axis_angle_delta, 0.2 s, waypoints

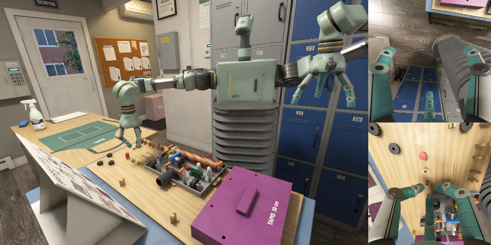R 391 -486 106, 2 1 -100, -48 88 0, 27, tips 0 -21 146, 18 11 146, -19 10 146. L 343 223 288, 0 0 -100, 21 -98 0, 142, tips 0 82 147, 71 -41 147, -71 -41 147. Base. Camera 1006 -72 445, -91 -25 -34, -24 97 -7

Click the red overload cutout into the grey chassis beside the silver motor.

right position: -1.6 -5.9 -1.7; rotation: -0.05 0.17 0.98 5.1; gripper: 2.7; thumb: 0.0 0.0 0.0; index: -0.1 -0.1 0.0; middle: 0.0 0.0 0.0
left position: 0.0 0.0 0.0
base: 0.0 0.0 0.0
